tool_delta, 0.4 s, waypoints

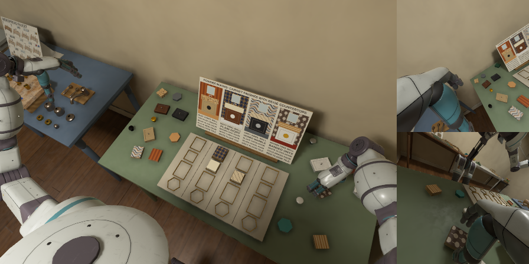R 410 1098 359, 0 100 0, -94 0 -34, 72, tips 21 12 153, 34 104 155, 9 105 155. L -622 659 669, 0 100 0, -49 0 -87, 119, tips 21 14 152, 34 -129 154, 9 -130 154. Base. Camera 1143, -11 84 53, 99 13 0

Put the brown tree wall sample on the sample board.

R499499519500500500501t500500500i500500500m500500500 L500499500t500500500i499500500m500500500 B500500500
